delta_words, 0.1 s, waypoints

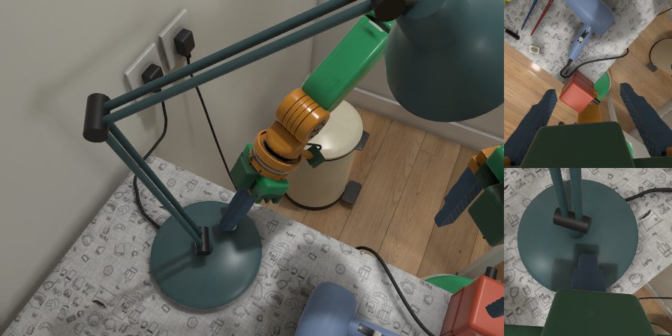R -64 614 278, -48 84 -25, -35 8 93, 0. L 189 387 133, 0 100 0, -29 0 96, 80. Camera 662, -4 85 52, 100 4 0

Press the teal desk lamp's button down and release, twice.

R down 1 tipaway 0 open 1 L left 1
